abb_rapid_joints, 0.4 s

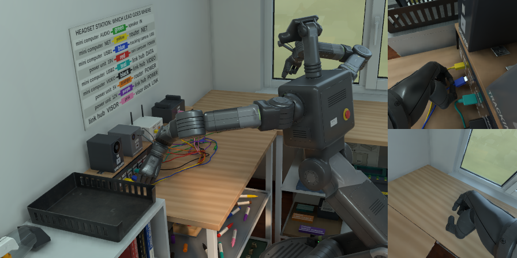R joints 130 82 -93 141 -109 102 -61, 398 -336 267, 35 21 -91, 52 -85 0, 6, tips 18 32 107, 18 63 107, 7 44 74, -10 40 66, -21 39 59. L joints 104 60 -123 89 -123 79 -12, 529 515 8, 45 11 -89, 46 -88 13, 0, tips 16 -37 107, 20 -52 109, 6 -44 67, -10 -42 60, -21 -40 54. Torso joints 192. Base. Camera -786 1531 907, 65 -66 -38, -73 -68 -6
T_ROB_R: MoveAbsJ [130.2,81.7,-93.1,140.9,-109.2,101.7,-61.5], vmax, fine, tool0;
T_ROB_R: g_MoveTo 6.4;
T_ROB_R: Set_thumb [17.7,31.9,106.5];
T_ROB_R: Set_index [17.8,62.6,107.4];
T_ROB_R: Set_middle [6.7,43.9,74.3];
T_ROB_R: Set_ring [-9.5,40.1,65.7];
T_ROB_R: Set_little [-21.3,39.2,59.4];
T_ROB_L: MoveAbsJ [103.9,60.3,-122.7,88.9,-122.7,79.3,-12.0], vmax, fine, tool0;
T_ROB_L: g_MoveTo 0.0;
T_ROB_L: Set_thumb [16.3,-37.4,107.0];
T_ROB_L: Set_index [19.6,-51.6,108.7];
T_ROB_L: Set_middle [6.4,-44.0,67.0];
T_ROB_L: Set_ring [-10.0,-41.6,60.1];
T_ROB_L: Set_little [-21.4,-40.2,54.4];
Set_torso [191.6];
Set_base [0.0,0.0,0.0];

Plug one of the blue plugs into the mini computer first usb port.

T_ROB_R: g_MoveTo 6.2;
T_ROB_R: Set_thumb [17.6,32.1,106.5];
T_ROB_R: Set_index [17.9,62.9,107.4];
T_ROB_R: Set_middle [6.6,44.0,74.5];
T_ROB_R: Set_ring [-9.5,40.1,65.3];
T_ROB_R: Set_little [-20.7,39.0,59.1];
T_ROB_L: MoveAbsJ [103.8,60.0,-122.6,88.8,-122.8,79.3,-11.9], vmax, fine, tool0;
T_ROB_L: Set_thumb [19.2,-50.9,99.0];
T_ROB_L: Set_index [22.2,-39.1,99.7];
T_ROB_L: Set_middle [6.5,-43.9,65.5];
T_ROB_L: Set_ring [-10.2,-42.3,58.8];
T_ROB_L: Set_little [-21.3,-41.1,53.1];
Set_base [0.2,0.1,0.0];
